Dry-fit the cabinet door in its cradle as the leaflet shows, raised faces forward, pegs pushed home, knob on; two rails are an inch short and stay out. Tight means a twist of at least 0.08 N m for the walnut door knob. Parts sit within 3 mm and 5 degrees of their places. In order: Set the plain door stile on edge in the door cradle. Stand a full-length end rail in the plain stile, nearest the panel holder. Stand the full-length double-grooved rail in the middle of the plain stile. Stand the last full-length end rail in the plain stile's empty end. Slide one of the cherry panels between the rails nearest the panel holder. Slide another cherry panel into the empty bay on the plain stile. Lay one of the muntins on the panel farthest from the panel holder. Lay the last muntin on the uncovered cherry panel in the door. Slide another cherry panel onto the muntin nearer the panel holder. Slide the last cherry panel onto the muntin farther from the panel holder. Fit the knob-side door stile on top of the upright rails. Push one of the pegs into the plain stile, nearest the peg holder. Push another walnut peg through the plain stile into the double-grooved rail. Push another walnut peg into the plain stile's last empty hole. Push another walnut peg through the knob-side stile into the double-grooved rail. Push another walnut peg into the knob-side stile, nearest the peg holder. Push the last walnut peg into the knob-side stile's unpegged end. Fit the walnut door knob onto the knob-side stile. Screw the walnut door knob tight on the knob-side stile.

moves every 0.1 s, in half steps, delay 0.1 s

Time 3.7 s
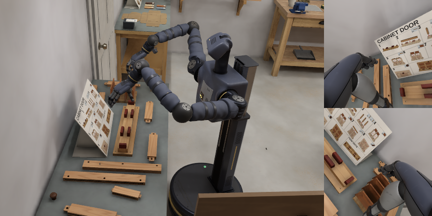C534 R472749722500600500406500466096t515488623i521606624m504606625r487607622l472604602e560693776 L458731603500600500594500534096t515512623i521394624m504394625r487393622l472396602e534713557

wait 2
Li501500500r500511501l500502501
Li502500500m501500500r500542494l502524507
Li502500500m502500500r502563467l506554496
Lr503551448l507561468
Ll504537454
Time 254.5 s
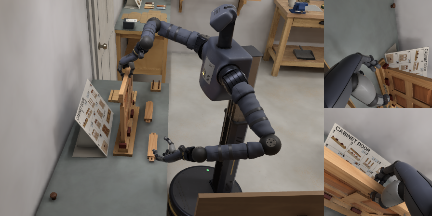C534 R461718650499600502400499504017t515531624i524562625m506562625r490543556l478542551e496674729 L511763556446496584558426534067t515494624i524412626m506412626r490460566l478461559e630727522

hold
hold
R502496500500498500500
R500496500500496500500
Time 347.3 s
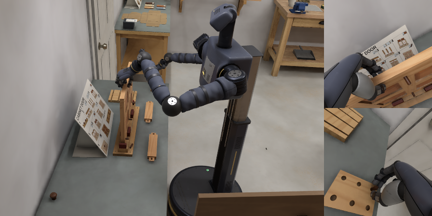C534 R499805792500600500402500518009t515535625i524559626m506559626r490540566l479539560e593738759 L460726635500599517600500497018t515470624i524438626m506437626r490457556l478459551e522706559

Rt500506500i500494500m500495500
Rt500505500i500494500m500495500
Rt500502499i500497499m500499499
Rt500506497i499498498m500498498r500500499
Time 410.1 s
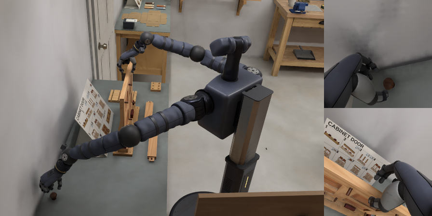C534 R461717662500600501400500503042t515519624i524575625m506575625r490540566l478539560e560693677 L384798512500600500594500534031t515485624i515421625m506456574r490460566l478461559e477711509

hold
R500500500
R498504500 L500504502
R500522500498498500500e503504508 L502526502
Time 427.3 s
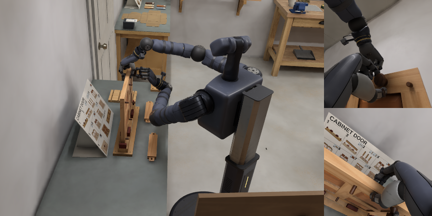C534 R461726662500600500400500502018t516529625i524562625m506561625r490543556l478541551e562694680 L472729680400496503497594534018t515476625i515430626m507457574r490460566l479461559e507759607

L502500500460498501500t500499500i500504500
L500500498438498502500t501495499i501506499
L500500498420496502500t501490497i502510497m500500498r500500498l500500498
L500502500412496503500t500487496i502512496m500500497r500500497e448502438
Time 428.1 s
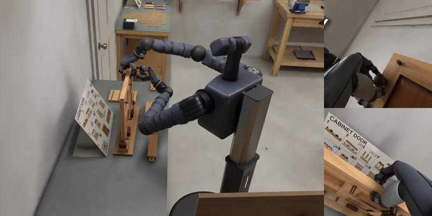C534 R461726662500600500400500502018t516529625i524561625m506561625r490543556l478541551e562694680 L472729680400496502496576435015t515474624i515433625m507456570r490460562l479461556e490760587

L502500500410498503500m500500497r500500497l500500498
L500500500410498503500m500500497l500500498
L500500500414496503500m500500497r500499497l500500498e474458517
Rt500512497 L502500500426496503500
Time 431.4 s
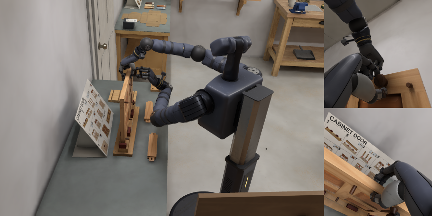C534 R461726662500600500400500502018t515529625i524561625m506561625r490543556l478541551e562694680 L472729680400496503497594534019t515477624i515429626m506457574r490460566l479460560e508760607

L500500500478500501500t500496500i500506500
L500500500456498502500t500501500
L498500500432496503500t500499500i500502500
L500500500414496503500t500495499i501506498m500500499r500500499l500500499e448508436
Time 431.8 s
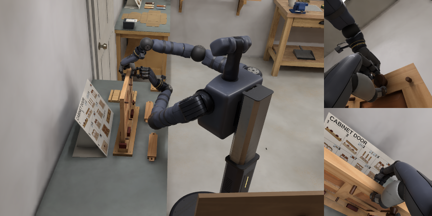C534 R461726662500600500400500502018t515529625i524561625m506561625r490543556l478541551e562694680 L472729680400496503496600503018t515477625i515432626m506457574r490460566l479460560e503762600

L500502500405496502500t500489497i501510497m500500497r500500497l500500497
L500502500404496504500t501488497i502512497
L502500500404498504500m500500497r500500497e456490451
L502500500404498504500i502512497m500500497r500500497l501500498
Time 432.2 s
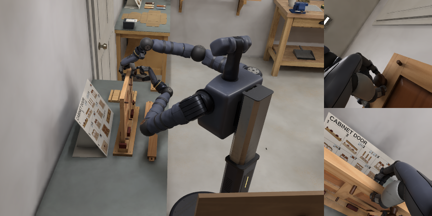C534 R461726662500600500400500502018t515528625i524561625m506561625r490543556l478541551e562694680 L472729680400497502496576436015t516474624i515433625m506457571r490460563l479460557e492761588

L500500500402496504500t500490498m500500497l501499498e464472484
L500500500402496504500m500500497r500500497l501499498
L502500500404496502500m500500497r500500497l500500498e472458518
L502500500405496502500
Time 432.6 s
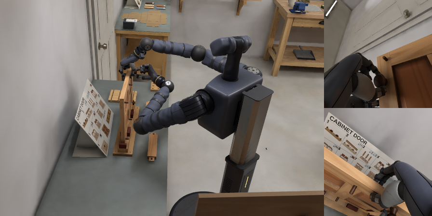C534 R461726662500600500400500502018t515528625i524561625m506561625r490543556l478541551e562694680 L472729680400496502497513401015t516474624i515433625m506457567r490460560l479460554e485754587

L502500500418496502500m500500497r500499497l500500498
L502498500438498502500
L502498500466498500500
Lm500499498r499499499l500499499
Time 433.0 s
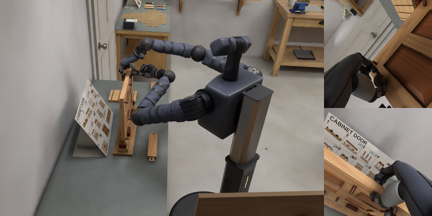C534 R461726662500600500400500502018t515528625i524561625m506561625r490543556l478541551e562694680 L472729680400496502499467406015t516475624i515433625m506457564r491459557l479460552e483747593

L500500500498500498500
Rt501513496i499496499m500495498
Lt500489497m500499499r500499499l500499499
Lt500492498i501508498
L502500500502500500500t500497500i500503500
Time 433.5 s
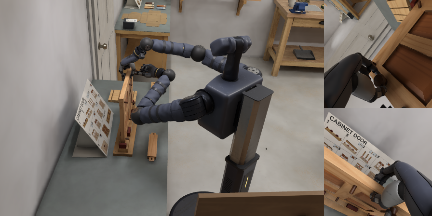C534 R461726662500600500400500502018t516529624i524561625m507561625r490543556l478541551e562694680 L472729680400496503499466406016t516475624i515433625m506455562r490458556l478458551e483746593

L502500500506500501500t500501500i500499500m500501501r500501501l500501501
L502500500524500499500t500502500i500498500
L500500500546500498500t500503500i500497500
L500500500572502497500t500504500i500496500e510538466
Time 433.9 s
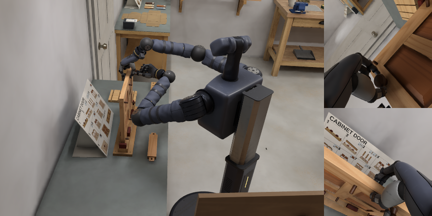C534 R461726662499600500400500502018t516529624i524562625m507561625r490543556l478541551e562694680 L472729680400497502499484401019t515478624i515431625m506456563r490459557l478459552e484750591

L500500500595504498500
L500500500605504499500t500502500m500500503r500500502l501500501e527550474
L500500500604504497500i500498500m500500506r500501504l500500503
L502500500604504497500m500500506r500501503l500500503e538532511
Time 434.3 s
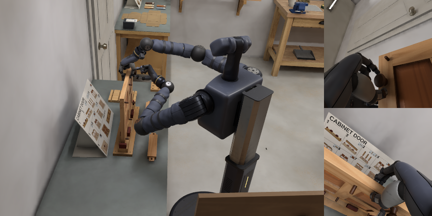C534 R461726662499600500400500502018t515529624i524562625m507561625r490543556l478541551e562694680 L472729680400498502497555417024t515480624i515427625m506456566r490459559l478459553e490760586

L502502500605502499500m500500506r500501506l500500503
L502500502605502499500m500500505
L502500502604504497500m500500504r500500504l501502504e550500562
L500500500604504497500
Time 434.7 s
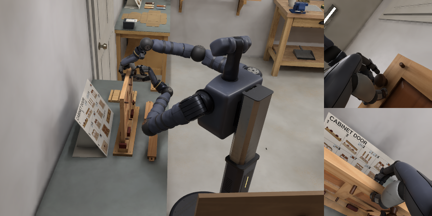C534 R461726662500600500400500502018t515529624i524562625m507561625r490543556l478541551e562694680 L472729680400498503497598482024t515481624i515426625m506456573r490460565l478460557e500763596

L500498500602502497500r500500501
L502500500588502497500r500500501e538462574
L502500500566502498500e513454559
L498498498536500497500
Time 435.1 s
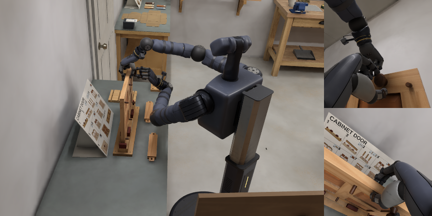C534 R461726662499600500400499502018t516529624i524562625m507561625r490543556l478541551e562694680 L472729680400496503498589545024t515481624i515426626m506456574r490460566l479461559e508756610

L498500500512500497500
L500500500502500498500
hold
Lt500496500i500504500
Lt500495500i500505500e492492501
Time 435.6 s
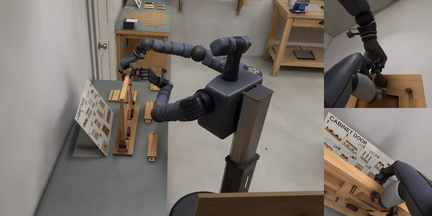C534 R461726662499600500400499502018t515529624i524562625m507561625r490543556l478541551e562694680 L472729680400497503499587550024t515480624i515426626m506456574r490460566l479461559e508755612

L500498498496500501500t500495500i500505500
L500498498478498501500t500496500i500505500
L500500500456498502500t500501500i500506500e484526466
Rt500511497 L500500500432498503500t500499499i500502499
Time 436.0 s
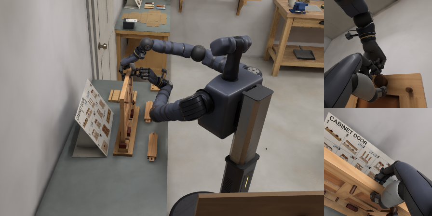C534 R461726662499600500400499502018t516529624i524562625m507561625r490543556l478541551e562694680 L472729680400497503498592539017t516476625i515431626m506456574r490460566l479461559e505757608

L500500498412498505500t500494498i501506498m500500499r500500499e453528429
L498500500402498506500t500489498i501510497m500500497r500500497l500500497
L500500500402498504500t500488498i501511498l501500497
L502500498402498504500i501511497m500500497r500500497e450492440
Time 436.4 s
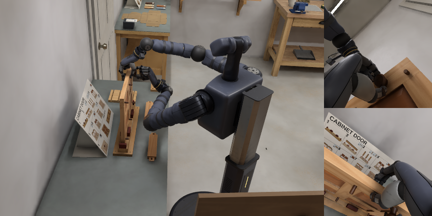C534 R461726662499600500400499502018t515529624i524562625m507561625r490543556l478541551e562694680 L472729680400497502496597474016t516475624i515432625m507456572r490460564l479461558e495761593

L502500498402498506500m500500497r500500497l501499498
L502500500402498504500i502512497m500500497l501500498e458474467
L500500500406498504500m500500497r500500497l500500498
L500500500418500504500m500500497r500500497l500500498
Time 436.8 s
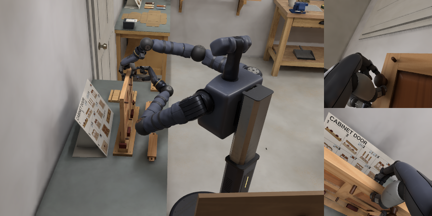C534 R461726662500600500400500502018t515529624i524562625m507561625r490543556l478541551e562694680 L472729680400496503496554416016t516475624i515432625m507456568r490460561l479461555e486756586

L502498500436500502500
L502498500464498501500m500500497r500499498l500499498
hold
hold
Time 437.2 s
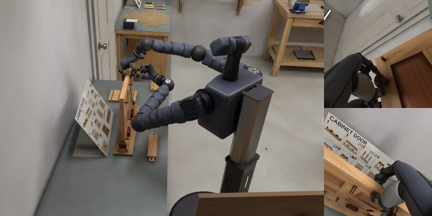C534 R461726662500600500400500502018t515529624i524562625m507561625r490543556l478541551e562694680 L472729680400496503496517402016t516475624i515432625m507456565r491460558l479460552e483752586

Lm500499498r499499499l500499499
Lt500492498i501508498m500499499
Lt500497500i500503500r500500499
L500500500506500499500t500501500i500499500m500501501r501501501l500501501
L500500500520502499500t500502500i500498500
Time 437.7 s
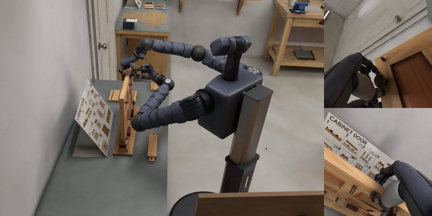C534 R461726662500600500400500502018t515529624i524562625m507561625r490543556l478541551e562694680 L472729680400496503496519402018t516476625i515431626m507455563r490459557l478459552e484752586

L500500500538502499500t500503500i500497500e507514493
L500500498562502498500t500504500i500496500
L500500500580502496500t500503500i500497500m500500502r500500501l501500501
L502500502588504497500m500500506r499500502l501501502e534528516
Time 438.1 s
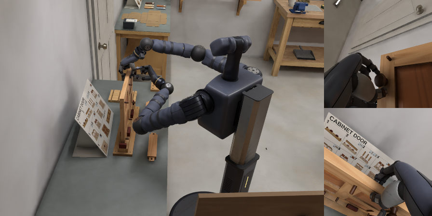C534 R461726662500600500400500502018t515529624i524562625m507561625r490543556l478541551e562694680 L472729680400497503496559420023t516479624i515427625m507456564r491460558l478460553e488758586

L502500502591504499500m500501507r499499505l500501505
L502500500588502497500m500500506r499500504
L502500500588504497500m500500504r500501503
L500500500590504497500m500500503r500500502l500500502e546498561
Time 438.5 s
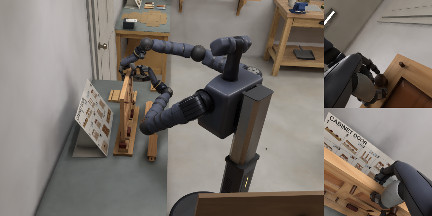C534 R461726662500600500400500502018t515529624i524562625m507561625r490543556l478541551e562694680 L472729680400496504495597475023t516480624i515427625m507457572r490460563l478461557e497762594

L500500502586504497500r500500502
L502498502574502497500l501500502
L502498500556502497500r500500502
L502500500532500498500
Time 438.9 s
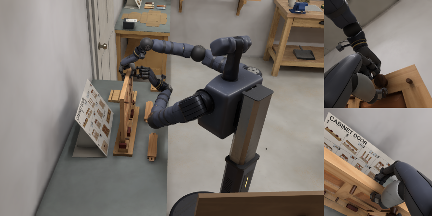C534 R461726662499600500400500502018t515529624i524562625m507561625r490543556l478541551e562694680 L472729680400495504497595530023t516480624i515427625m507457574r490460565l479461559e506759606

L500500500510500499500t499500500
hold
hold
Lt500496500i500504500
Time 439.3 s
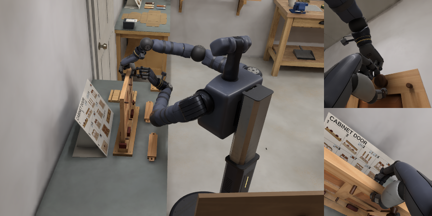C534 R461726662500600500400500502018t515529624i524562625m507561625r490543556l478541551e562694680 L472729680400496504497594535023t515480624i515427625m507457574r490460566l479461560e507759607

L498500500496500501500t500495500i500505500
L498500500480498501500t500495500i500505500
L500500500460498501500t500495500i500505500
L500500498438498502500t500501500i500505500
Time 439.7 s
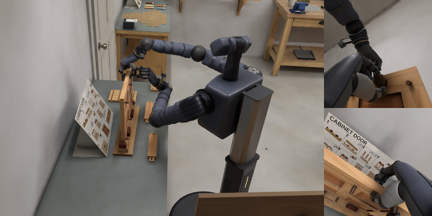C534 R461726662499600500400499502018t515529624i524562625m507561625r490543556l478541551e562694680 L472729680400496503497598519017t515476625i515431626m507457574r490460566l479461560e504760604

L500502498420496504500t500497499i500504499e448508438
L500500500412496505500t500492498i501508498m500499498r500499498l500500498
L500500500410498503500t501487497i502511497m500500497r500500497
L502502500410498503500t500489497m500500497r500500497l501500497
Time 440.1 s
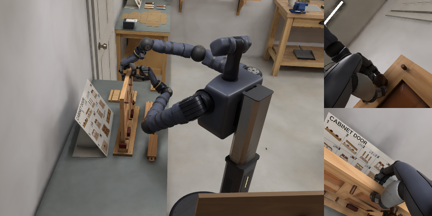C534 R461726662500600500400500502018t515529624i524562625m507561625r490543556l478541551e562694680 L472729680400497503496590456015t515475624i515433625m507456572r490460565l479461558e494761591

L502502500410496505500t500488498i501512497m500500497r500500497e459484463
L500500500410496505500t500489498i501512497m500500497r500500497l501499497
L500500500412496505500m500500497r500500497
L500500500412496503500m500500497r500500497l500500498e470462504
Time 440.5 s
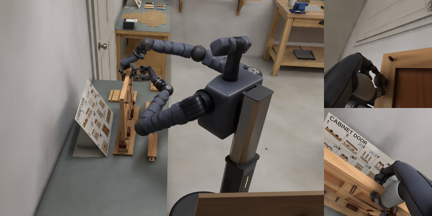C534 R461726662499600500400499502018t515529624i524561625m507561625r490543556l478541551e562694680 L472729680400495503496542410015t515474624i515432625m507457568r490460561l479460555e487757585

L502500500412496503500m500500497r500500497l500500498
L502500500424498504500
L502500500442498501500m500500497r500499498l500499498
L502500500468498500500
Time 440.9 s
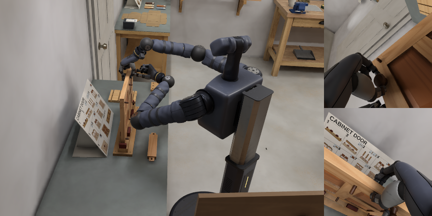C534 R461726662500600500400500502018t515529624i524561625m507561625r490543556l478541551e562694680 L472729680400495503497487401015t515474624i515432625m507457565r490460558l479460553e482749589

hold
Lm500499499r499499499l500499499
hold
Lt500492498i501509498r500499499
L500500500t500497499i500503499r501500500
L500500500506500499500t500501500i500499500m500501501l500501501
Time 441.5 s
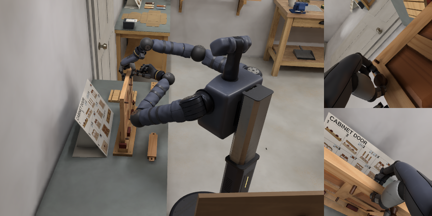C534 R461726662500600500400500502018t515528624i524561625m507561625r490543556l478541551e562694680 L472729680400495503498483402015t515474624i515432625m507456563r490458557l478459551e482748590

L500500500520500499500t500502500i500498500r500501501
L500500500540502499500t500503500i500497500
L500500500562504498500t500504500i500496500e511532476
L500500500580504498500t500504500i500496500m500500504r500500502l501501502
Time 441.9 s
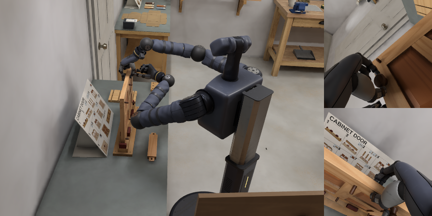C534 R461726662499600500400499502018t515529624i524561625m507561625r490543556l478541551e562694680 L472729680400496503497505400019t515477624i515430625m507457564r490459558l478460552e484753587

L500500500588504497500m500500506r499499504l501502503e527540487
L502500500590504497500m499500506r500500505l501501505
L502500500591504499500m499500506
Rt502512497m499494497 L500500500591504499500r500500502l500500503e536518528
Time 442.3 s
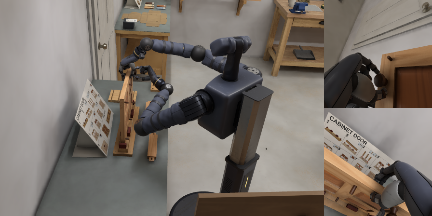C534 R461726662500600500400500502018t515529624i524561625m507561625r490543556l478541551e562694680 L472729680400496503495565425024t515481624i515426625m506457570r490459562l479461556e491761586

L500500502590504497500r500500502
L502498502588504497500m500499502l500500502
L502500500588504497500r500500502
L502498500588504497500
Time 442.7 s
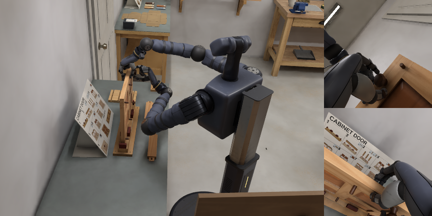C534 R461726662500600500400500502018t516529624i524561625m506561625r490543556l478541551e562694680 L472729680400496504495598483025t515481624i515426625m506457574r490459564l479461559e500763597

L502500500574502497500r500501501
L500500500556502497500
L500500500532500498500
hold
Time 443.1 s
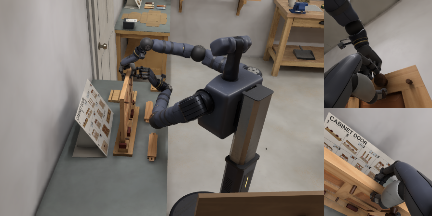C534 R461726662500600500400500502018t516529624i524561625m506561625r490543556l478541551e562694680 L472729680400495503496594533025t515481624i515426625m506456574r490460566l479461560e508760607

hold
L500498500t500495500i500505500
L500498502494500501500
L500500502476500501500t500495500i500506500e478502483
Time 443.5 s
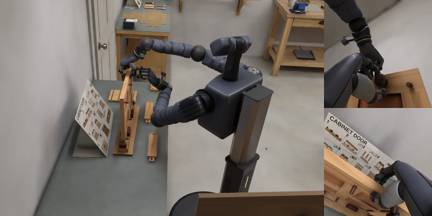C534 R461726662500600500400500502018t516529624i524561625m506561625r490543556l478541551e562694680 L472729680400495503496594534022t515479624i515428626m506456574r490460566l479461560e508760607

L500500500454498502500t500495500i500506500
Rt500511497m499495498 L498500498428496503500i500506500
L498500498406496504500t500499500i500502500
L500500498398496503500t500495498i501506498m500500499l500500499
